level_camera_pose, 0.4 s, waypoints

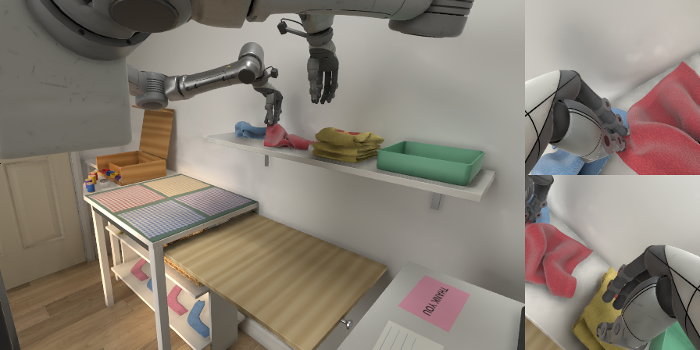R 153 31 867, -5 100 -8, 53 9 84, 25, tips 15 30 134, 25 71 135, 6 72 135, -11 72 131. L 38 125 1087, 0 100 1, -57 1 -82, 0, tips 17 -43 135, 26 -56 136, 9 -58 136, -11 -51 131. Base. Camera 1299, 1 29 96, 100 -2 0
R538508467495600492553509584025t500500500i500500500m500500500r500500500 L510531522500600501443501418000t500500500i500500500m500500500r500500500 B500500500

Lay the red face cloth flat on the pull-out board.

R538508467496600492553509584026m500501500 L471528520500600500438500422000t506457476i493523488m496515492
